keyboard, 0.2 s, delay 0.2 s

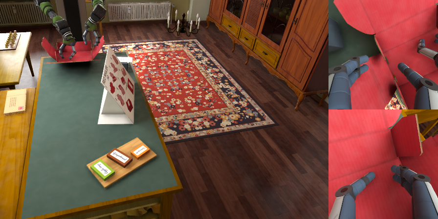R -670 919 1766, -12 78 -61, -99 -12 4, 37, tips 0 -27 146, 12 25 147, -12 29 147. L -488 820 1809, -1 94 -33, -96 9 27, 66, tips 0 42 146, 12 -40 147, -12 -41 147. Base. Camera 942, 4 61 79, 100 -6 0

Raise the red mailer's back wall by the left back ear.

R> middle 0 -1 0 L> d2 f2 s10 i4 q6 j1
